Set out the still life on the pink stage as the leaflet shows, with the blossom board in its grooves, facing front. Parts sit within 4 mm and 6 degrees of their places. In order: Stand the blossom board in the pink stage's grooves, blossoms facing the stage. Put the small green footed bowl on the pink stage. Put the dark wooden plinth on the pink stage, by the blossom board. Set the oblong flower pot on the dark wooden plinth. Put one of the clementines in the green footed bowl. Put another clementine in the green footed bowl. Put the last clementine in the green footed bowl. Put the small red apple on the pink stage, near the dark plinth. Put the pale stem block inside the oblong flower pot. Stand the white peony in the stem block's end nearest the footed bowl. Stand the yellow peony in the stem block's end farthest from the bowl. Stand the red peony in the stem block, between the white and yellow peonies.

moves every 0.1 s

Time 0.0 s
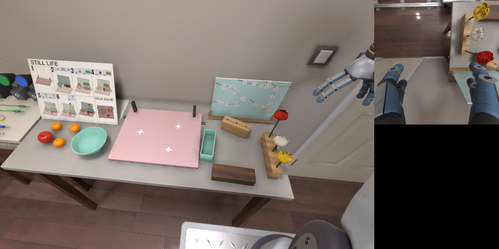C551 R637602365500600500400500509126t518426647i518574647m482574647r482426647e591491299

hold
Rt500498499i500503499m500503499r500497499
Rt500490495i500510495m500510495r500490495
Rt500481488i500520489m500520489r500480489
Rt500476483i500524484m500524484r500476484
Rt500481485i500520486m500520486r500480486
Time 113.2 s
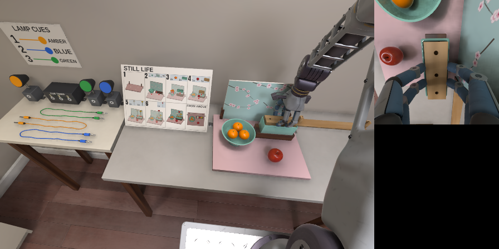C551 R608644377499600500508500600041t519472647i518529647m482529647r482471646e585509322

Rt500501500i500501500m500501500
Rt500499500i500502500m500501500r500499500
Rt500495500i500505500m500505500r500496500
Rt500490499i500508500m500508500r500491500
Rt500489499i500510500m500511500r500488500
Rt500490500i500511500m500512500r500488500
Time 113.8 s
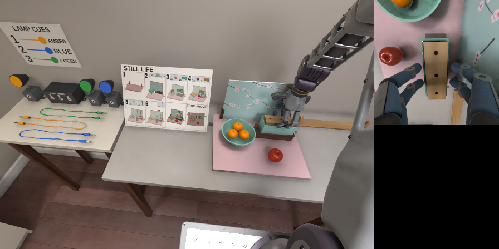C551 R608645377499600500508500600060t519461646i518538647m482537647r482462646e585509322

Rt500491500i500511500m500511500r500489500
Ri500507500m500507500r500494500
hold
hold
R500505500
R500515500
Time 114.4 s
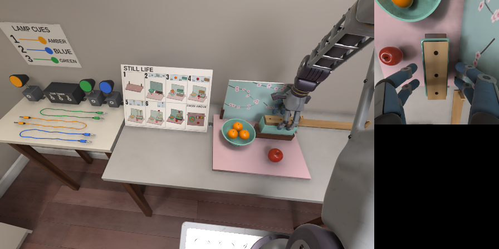C551 R608645377499600500508500600076t519454647i518546647m482546647r482454646e585509322

R499525500
R499530500
R499530500500500499500
R499529500
R499524500
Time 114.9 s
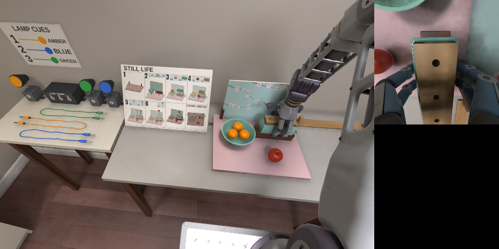C551 R607659377500600500508500600076t519454646i518546647m482546647r482454646e587518328

R500519499
R500511500
R500506500
R500501500
hold
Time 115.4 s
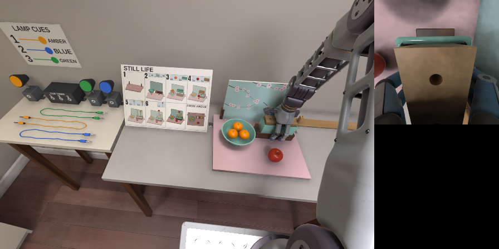C551 R607664377500600500508500600076t519454646i518546647m482546647r482454646e588522330

hold
Rt500504500i500497499m500497500r500504500
Rt500505500i500496499m500495500r500505500
Rt500505500i500495500r500505500
Rt500505500i500495500m500495500r500505500
Rt500505500i500495500m500495500r500505500
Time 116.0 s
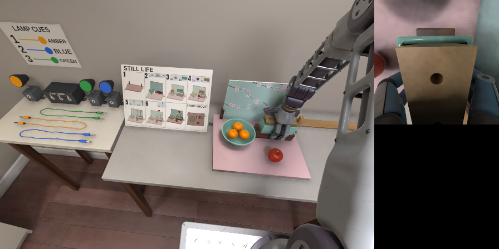C551 R607664377500600500508500600064t519460647i518540646m482541647r482460646e588522330

Rt500505500i500495500m500495500r500505500
Rt500505500i500495500m500495500r500505500
Rt500505500i500495500m500495500r500505500
Rt499500500i500495500m500495500r500499500
Rt500501500i500498500m500498500r500501500
Rt500507498i500489498m500490498r500511498
Rt500515497i500482496m500482496r500521496
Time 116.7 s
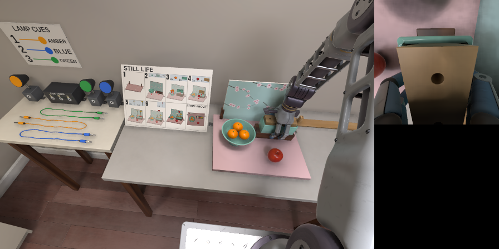C551 R607664377500600500508500600054t519465646i518535646m482534647r482464646e588522330

Rt500519496i500476494m500476494r500526494
Rt500517496
R500500501i500476494m500476494
R500500502r500523494
hold
hold
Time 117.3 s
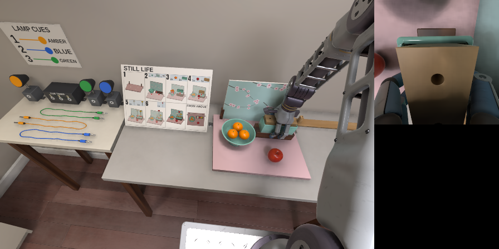C551 R607664377500600500508500600052t519467646i518535646m482534646r482466646e588522330

hold
Rt500512497i500481496m500482496r500518496
Rt500504499i500494499m500494499r500506499
Rt500499500i500501500m500501500r500499500
hold
Rt500499500i500501500
Rm500501500r500499500
Rt500497500i500503500m500503500r500497500
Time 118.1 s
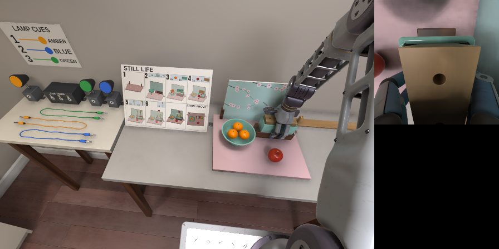C551 R607664378500600500508500600057t519464646i518537646m482536646r482464646e588522330

Rt500493500i500506500m500507500r500493500
Rt500494500m500505500r500494500
Ri500503500r500496500
R500498500r500499500
R500490500
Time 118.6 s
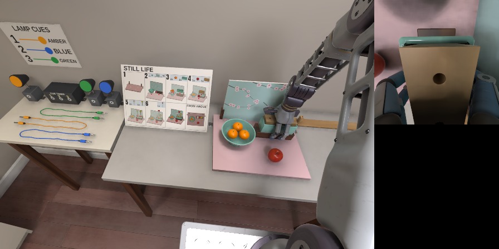C551 R607664377500600500508500600068t519458646i518542646m482542646r482458646e588522330

R500479500
R500469500
R500465501
R500463501
R500462501
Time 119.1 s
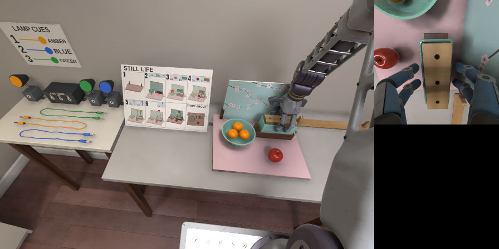C551 R607648378500600500508500600068t519458646i518542646m482542646r482458646e585512325

R500462500
R503464498500498500500
R515470493500492500500
R530477486500485500500
R540486482499482500500
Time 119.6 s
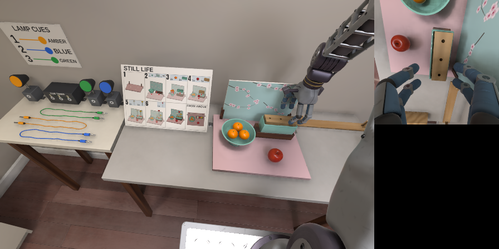C551 R615633374500600501494499600068t519458646i518542646m482542646r482458646e585502316

R544492480500481500500
R545497480500481500500
R546498479500480500500
R545499479499480500500
R545499479500480499500
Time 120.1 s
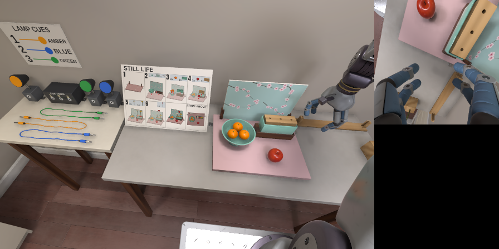C551 R637631364499600500461500592068t519458646i518542646m482542646r482458646e597502309

R545499479500481499500
R545499480500481499500
R545499480500481500500
R545499479500480500500
R545499479500480500500
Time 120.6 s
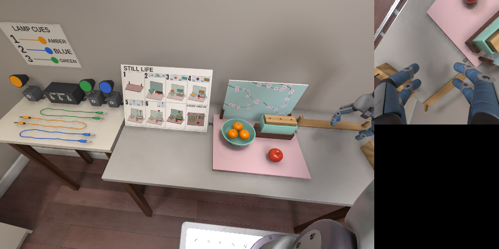C551 R660630353499600501433499574068t519458646i518542646m482542646r482458646e609505303

R545499479500481499500
R545500479500481499500
R545499479500481499500
R545499480499481500500
R545499479499481500500
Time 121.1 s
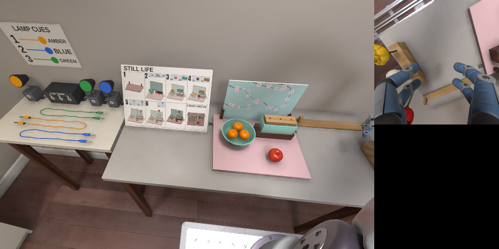C551 R682630343499600500412500548068t519458646i518542646m482542646r482458646e621511297

R545500480500480500500
R545499479501480499500
R544499480500481499500
R542499480500482499500
R534500484500485500500
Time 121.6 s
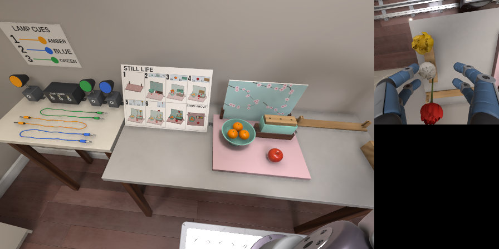C551 R704630332500600500401500517068t519458646i518542646m482542646r482458646e632520291

R525500489500489500500
R513499495
hold
hold
hold
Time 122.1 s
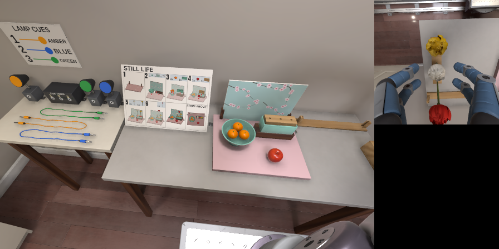C551 R709629330500600500401500510068t519458646i518542646m482542646r482458646e635524290

R500509500
R500517500500500499500
R500523500
R500520500
R500518500
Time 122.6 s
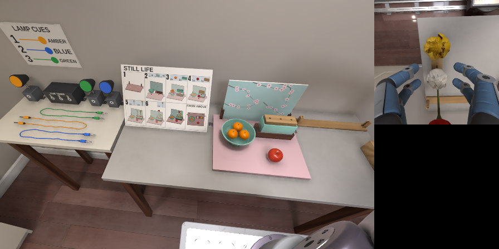C551 R709638330500600500401500510068t519458646i518542646m482542646r482458646e637528291

R500513500
hold
R500503500
hold
hold
Rt500504500i500496500m500496500r500504500
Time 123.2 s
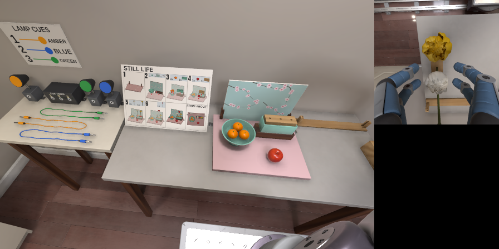C551 R709640330500600500401500510068t519458646i518542646m482542646r482458646e638530291

Rt500507500i500493500m500493500r500507500
Rt500510500i500490500m500490500r500510500
Rt500511500i500489500m500489500r500511500
Rt500502500i500497500m500497500r500503500
Rt500504499i500493499m500493499r500507499
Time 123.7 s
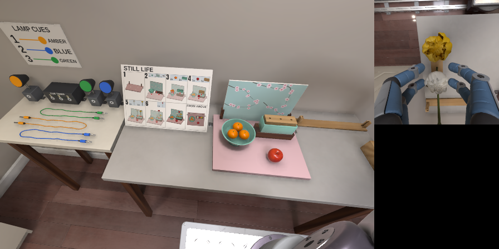C551 R709640330500600500401500510047t519469646i518532646m482532647r482467647e638530291

hold
Rt500505500i500493499m500492499r500508499
Rt500503500
Ri500498500
hold
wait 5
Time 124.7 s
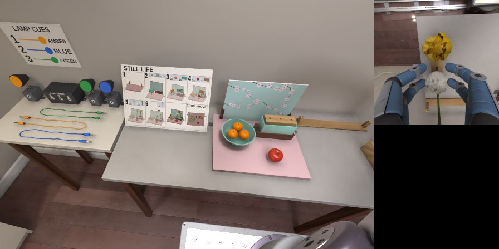C551 R709640330500600500401500510035t519473646i518525645m482530646r482470646e638530291

R500494500
R500484500
R500474500
R500470500
R500467500
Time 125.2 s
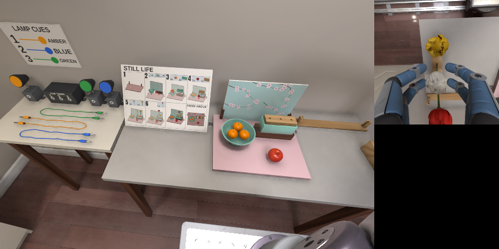C551 R709630330501600500401501510035t519473646i518525645m482530646r482470646e636525290

R500467500
R493467503
R481470507
R467474513
R456482518
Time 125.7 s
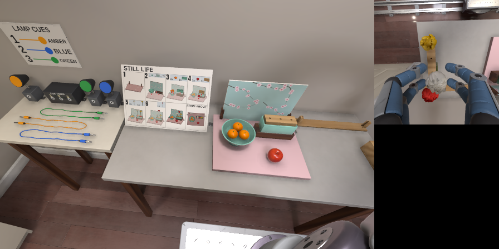C551 R700615334501600500401501510035t519473646i518525645m482529646r482470646e628514289

R448488520
R445491521
R445492521
R446493522
R446492521
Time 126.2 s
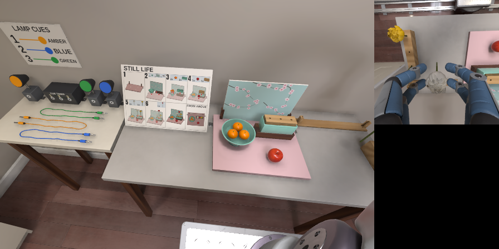C551 R673611345501600500401501510035t519473646i518525645m482529646r482470646e612500293

R446492521
R445493521
R445493521
R446493521
R446492521
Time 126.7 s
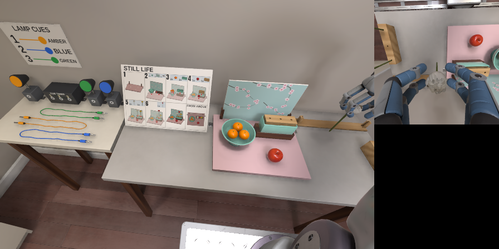C551 R646607355501600500401501510035t519473646i518525645m482529646r482470646e597491296

R446493521
R445492521
R446493521
R445493521
R446494521
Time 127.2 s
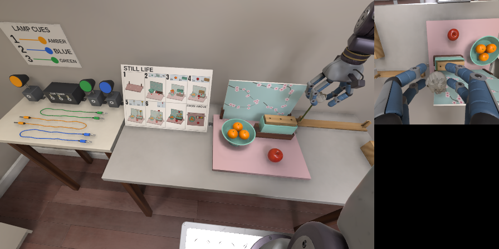C551 R618604366501600500401501510035t519473646i518525645m482529646r482470646e583487298

R445495521
R449499520
R455505518
R467511513
R481515507
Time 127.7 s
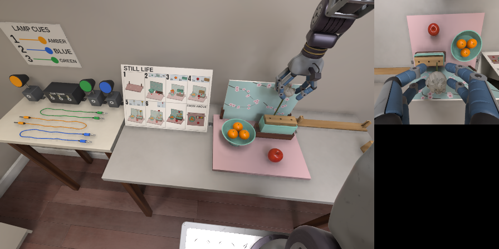C551 R597606374501600500401501510035t519473646i518525645m482529646r482470646e572486302

R492512503
R498506501500500500500
hold
hold
R500502499
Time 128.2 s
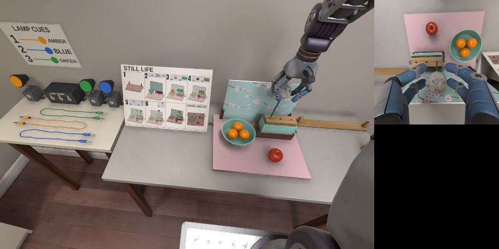C551 R595608375501600500401501510035t519473646i518525645m482529646r482470646e572488304

R500504499
R500505499
R500505500
R500505500
R500504500
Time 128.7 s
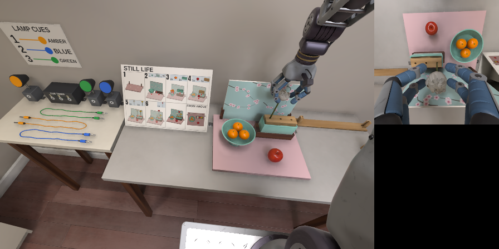C551 R595611374501600500401501510035t519473646i518525645m482529646r482470646e572488305

hold
hold
R500500500
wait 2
R500508500
R500516500
R500522500
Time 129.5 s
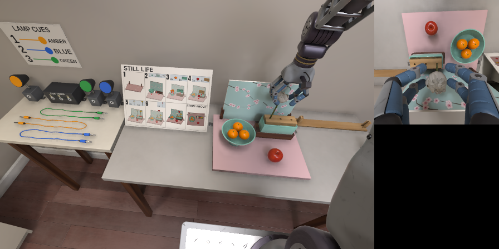C551 R595614374501600500401501510035t519473646i518525645m482529646r482470646e573490307

R499522500
R499523500501500500500
R499522500
R500518500
R500512500
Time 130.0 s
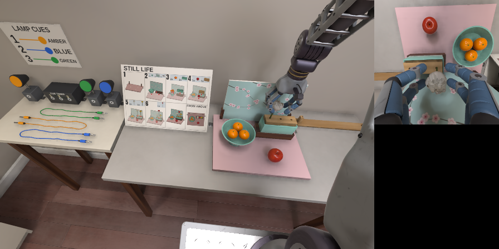C551 R595625374501600501400501510035t519473646i518525645m482529646r482470646e574494312

R500506499
hold
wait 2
Rt500499500i500501500m500496499r500504499
Rt500494501i500507501m500502500r500498500
Rt500488501i500513501m500509500r500492500
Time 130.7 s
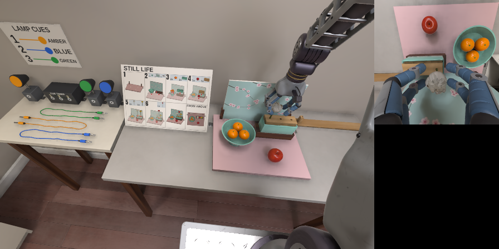C551 R595626374501600501400501510042t519470646i518528646m482530646r482469646e574495312

Rt500488501i500514501m500511500r500490500
Rr500491500
hold
hold
hold
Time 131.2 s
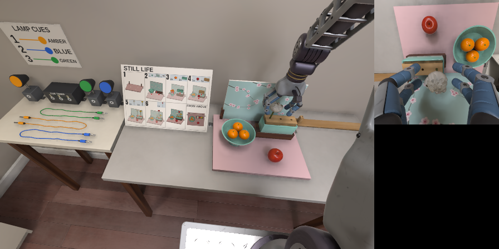C551 R595626374501600501400501510064t519460647i518540647m482540646r482460646e574495312

R500495500
R500485500
R501474500
R502467500
R512470494
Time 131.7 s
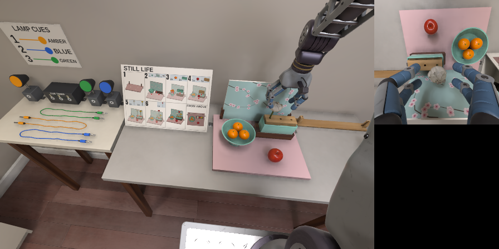C551 R596615374501600501400501510064t519460647i518540647m482540646r482460646e573491308

R528480484
R542493476
R548501474
R549506473
R550508473
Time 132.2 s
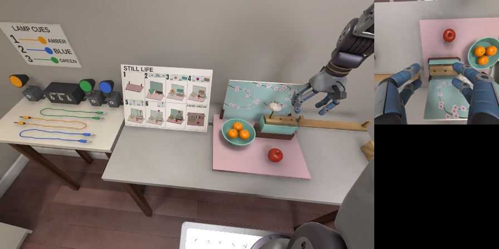C551 R615613364501600501400500510064t519460647i518540647m482541646r482460646e582488301

R550509472
R550509473
R549508473
R549508473
R549509472
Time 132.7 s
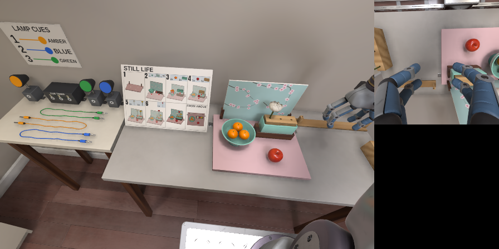C551 R639617350500600501400500510064t519460647i518540647m482541646r482460646e595491296

R549509473
R549509473
R550509473
R549509472
R549509473
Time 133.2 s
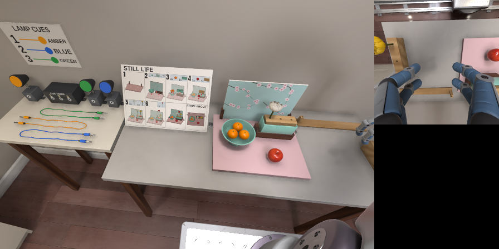C551 R664622336500600501400500510064t519460647i518540647m482541646r482460646e610496291

R549508473
R550508473
R549509472499500500500
R549509473
R548509474
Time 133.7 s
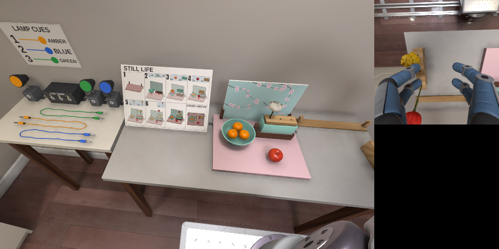C551 R691627321500600500400500510064t519460647i518540647m482541646r482460646e624506285

R546508474
R539507478
R529505484
R517503491
R508501495
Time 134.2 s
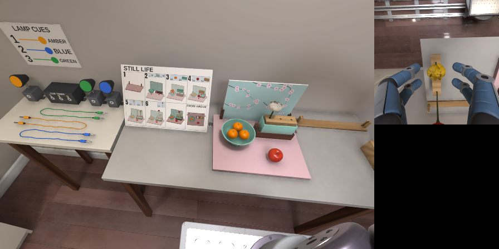C551 R706629312500600500400500510064t519460647i518540647m482541646r482460646e634515281

hold
hold
hold
R500509501
R500517501
R499522501
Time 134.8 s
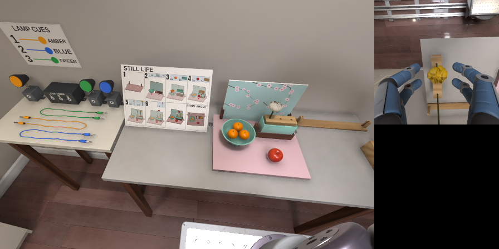C551 R707634312500600500400500510064t519460647i518540647m482541646r482460646e635517281

R499520500
R500518500
R500513500
R500507500
hold
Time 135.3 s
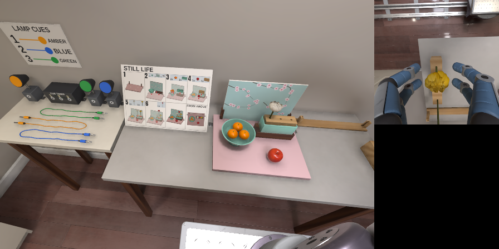C551 R707640312500600500400500510064t519460647i518540647m482541646r482460646e637521282

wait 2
Rt500504500i500496500m500496500r500504500
Rt500507500i500493500m500493500r500507500
Rt500510500i500490500m500490500r500510500
Rt500505500i500490500m500489500r500511500
Rt500506500i500495500m500495500r500505500
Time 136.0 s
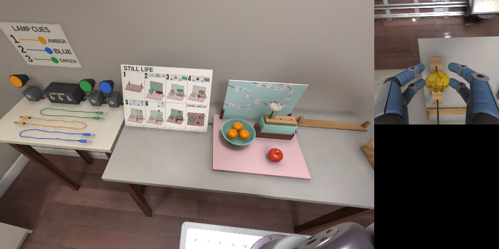C551 R707640312500600500400500510045t519469647i518530647m482532647r482468647e637521282

Rt500502500i500499500m500499500r500501500
Rt500505499i500496499m500494499r500506499
Ri500495499m500493499r500507499
Rt500505498i500493498m500491498r500509498
Ri500495499
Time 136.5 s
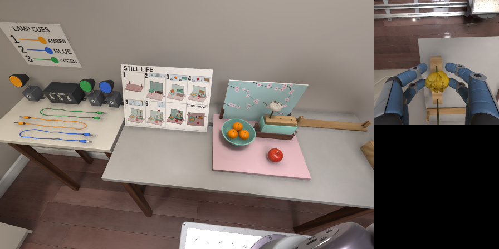C551 R707640312500600500400500510033t519475645i518524645m482531646r482469646e637521282

R500494500t500502500
R500485500
R501475500r500507499
R500470500t500497501i500505501m500496500r500503500
R500467500r500504501
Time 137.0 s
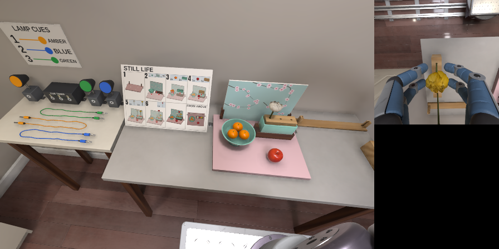C551 R707630312501600500400501510033t519475646i518524645m482530646r482470646e635516281

R500467500m500495501
R498465502i500502501m500495500r500506500
R493462505m500494500
R482463513r500507499
R469470521m500493499r500507499
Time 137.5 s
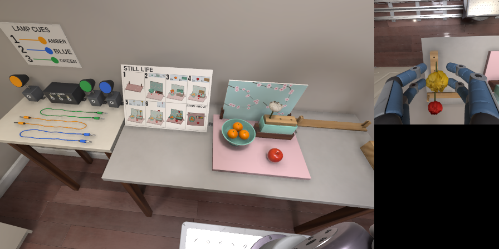C551 R702612316501600500400501510038t519473647i518527647m482530648r482470648e628507280

R459480528r500508498
R454489531m500492498r500508498
R452496532r500508498
R452498532501500501500m500491498r500508498
R452500533m500491498r500509498
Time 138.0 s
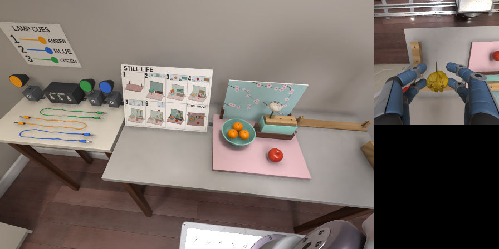C551 R679608331500600500400500510038t519473647i518527647m482529647r482471647e614496285

R452500533
R452500533m500490497r500509498
R452500532
R452500532m500490497r500510497
R452500532
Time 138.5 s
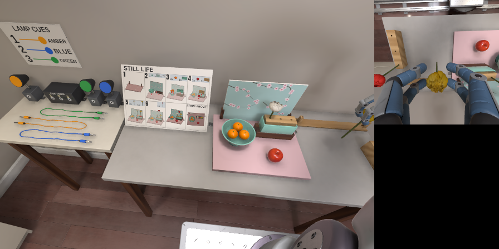C551 R655608348500600500401500510038t519473647i518527647m482528646r482472647e602492292

R452500532m500490498
R452500533r500510498
R452500533
R452500533r500510498
R455500530m500489498
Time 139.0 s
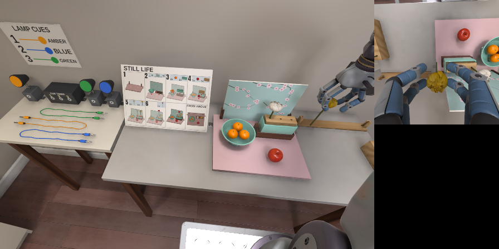C551 R633608363500600500401500510038t519473647i518527647m482528646r482472646e590490299

R460500527r500511498
R468501521
R477500516
R487500509
hold
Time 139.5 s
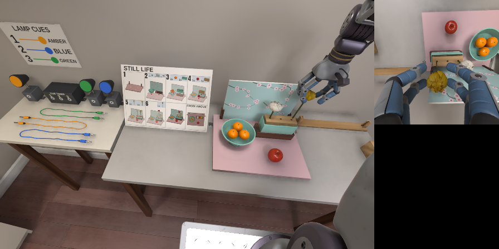C551 R618608373500600501400500510038t519473647i518527647m482528647r482472647e583491304

R499500500500500501500m500489497
Rr500511497
hold
Rt500502500i500498500m500494499r500506499
Rt500501500m500497500r500503500
Rt500504499i500493498m500493498r500508498
Rt500504499m500492498
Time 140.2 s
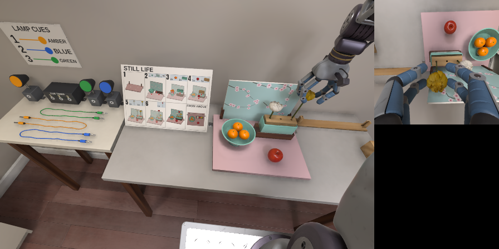C551 R618608372499600501401499510034t519475646i518525646m482528647r482472647e583491304

hold
hold
Ri500499500
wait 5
R500501500
R501503499
R501504499
